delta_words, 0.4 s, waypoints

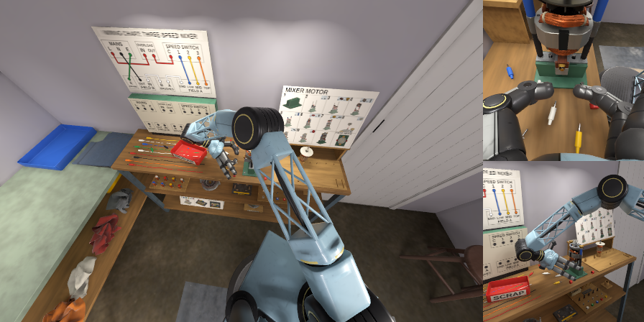R -26 728 550, 83 54 -12, -13 -1 -99, 28, tips 0 -27 158, 30 125 157, 0 25 160, -30 125 157. Camera 806, 0 81 58, 100 0 0

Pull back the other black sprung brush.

R right 11 away 1 tipaway 0 close 2t500500500i500500500m500499500r500500500
